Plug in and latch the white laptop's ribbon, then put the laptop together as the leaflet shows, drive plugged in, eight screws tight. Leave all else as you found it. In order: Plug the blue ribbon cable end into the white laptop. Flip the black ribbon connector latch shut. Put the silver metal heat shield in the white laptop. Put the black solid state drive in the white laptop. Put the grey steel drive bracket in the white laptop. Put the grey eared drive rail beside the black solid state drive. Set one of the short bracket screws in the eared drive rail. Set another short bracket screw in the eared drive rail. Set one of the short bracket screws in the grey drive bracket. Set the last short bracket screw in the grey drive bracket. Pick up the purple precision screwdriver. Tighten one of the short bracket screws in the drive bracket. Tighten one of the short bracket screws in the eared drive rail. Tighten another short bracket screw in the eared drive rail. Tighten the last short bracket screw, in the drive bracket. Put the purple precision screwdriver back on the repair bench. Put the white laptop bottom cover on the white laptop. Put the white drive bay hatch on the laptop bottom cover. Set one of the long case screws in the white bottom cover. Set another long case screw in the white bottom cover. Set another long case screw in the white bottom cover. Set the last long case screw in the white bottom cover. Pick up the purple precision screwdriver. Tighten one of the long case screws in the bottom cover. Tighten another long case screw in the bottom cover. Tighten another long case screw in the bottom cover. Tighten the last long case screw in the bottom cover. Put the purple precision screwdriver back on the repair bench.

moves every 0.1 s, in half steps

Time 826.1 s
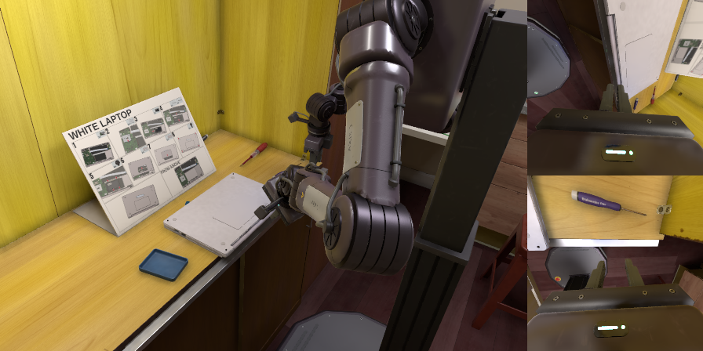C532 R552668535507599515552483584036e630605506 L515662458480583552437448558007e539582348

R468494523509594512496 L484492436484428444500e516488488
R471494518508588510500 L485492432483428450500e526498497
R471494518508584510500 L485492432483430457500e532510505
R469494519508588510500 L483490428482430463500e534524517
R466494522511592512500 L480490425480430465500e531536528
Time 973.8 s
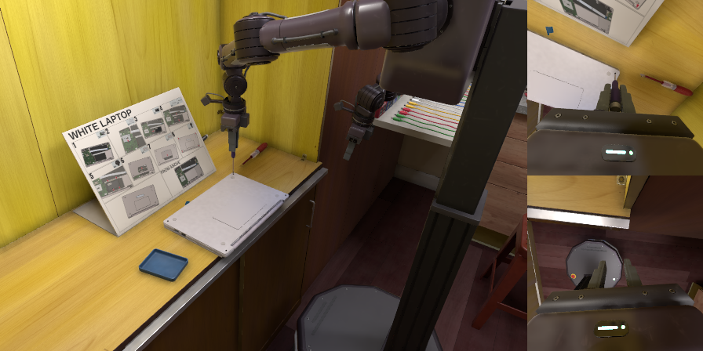C532 R582667550484599506538500592032e674588559 L486656534500600500515500599015e502555469

L502500498500400500500
L503500497500398500500
L502498498500398500500
L502498498500400500500
L502500498500400500500
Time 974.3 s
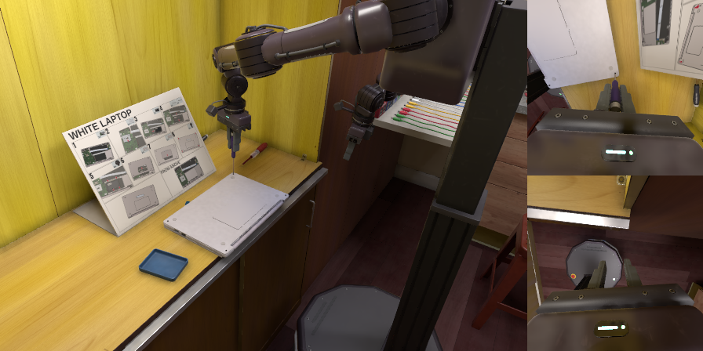C532 R582667550484599506538500592032e674588559 L486657534500600500428500569015e504561468

L502498498500400500500
L503498497500398500500
L502500498500398500500
L502500500500400500500
L502498500500400500500e509512502
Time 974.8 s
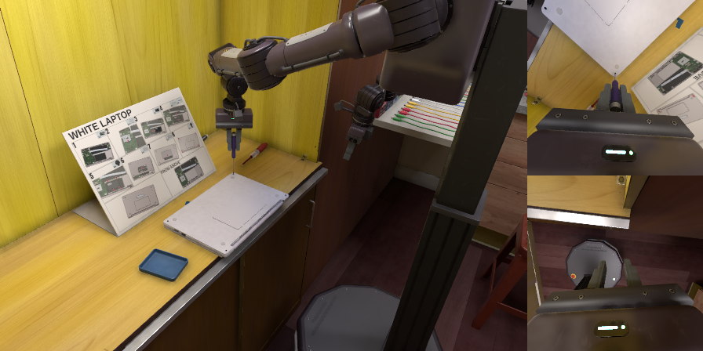C532 R582667550484599506538500592032e674588559 L487657534500600500402500480015e506567467

L502498498500400502500
L502498498500400502500
L502500498502406500500
L502502498502442500500
L502506498500478500500
